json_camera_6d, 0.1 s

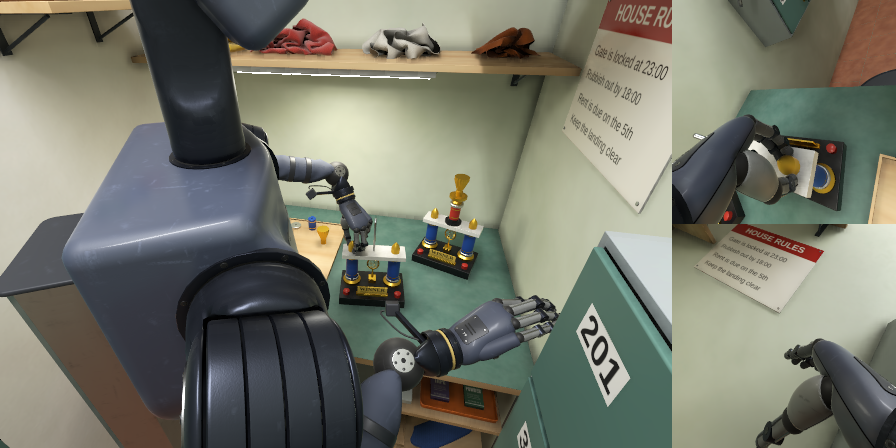R 300 175 570, 82 32 48, 51 -79 -35, 96, tips 15 -12 123, 21 106 124, 4 106 125, -13 107 122, -28 104 102. L 51 66 1047, 1 83 55, -57 -45 69, 22, tips 14 -27 124, 24 -65 125, 6 -64 125, -10 -42 58, -22 -41 53. Base. Camera 1602, -1 -83 -55
{"right": {"position": [0.300, 0.175, 0.570], "rotation": [-0.263, -0.531, 0.806, 0.508, -0.786, -0.352], "gripper": 0.096, "thumb": [0.015, -0.012, 0.123], "index": [0.021, 0.106, 0.124], "middle": [0.004, 0.106, 0.125], "ring": [-0.013, 0.107, 0.122], "little": [-0.028, 0.104, 0.102]}, "left": {"position": [0.051, 0.066, 1.047], "rotation": [-0.819, 0.325, -0.473, -0.574, -0.447, 0.686], "gripper": 0.022, "thumb": [0.014, -0.027, 0.124], "index": [0.024, -0.065, 0.125], "middle": [0.006, -0.064, 0.125], "ring": [-0.010, -0.042, 0.058], "little": [-0.022, -0.041, 0.053]}, "base": [0.000, 0.000, 0.000]}

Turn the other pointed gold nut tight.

{"right": {"position": [0.299, 0.175, 0.570], "rotation": [-0.263, -0.531, 0.806, 0.507, -0.787, -0.352], "gripper": 0.096, "thumb": [0.015, -0.012, 0.123], "index": [0.021, 0.106, 0.124], "middle": [0.004, 0.106, 0.125], "ring": [-0.013, 0.107, 0.122], "little": [-0.028, 0.104, 0.102]}, "left": {"position": [0.050, 0.066, 1.047], "rotation": [-0.537, 0.471, -0.700, -0.844, -0.289, 0.452], "gripper": 0.024, "thumb": [0.014, -0.027, 0.124], "index": [0.024, -0.066, 0.125], "middle": [0.006, -0.066, 0.125], "ring": [-0.010, -0.042, 0.058], "little": [-0.022, -0.041, 0.054]}, "base": [0.000, 0.000, 0.000]}
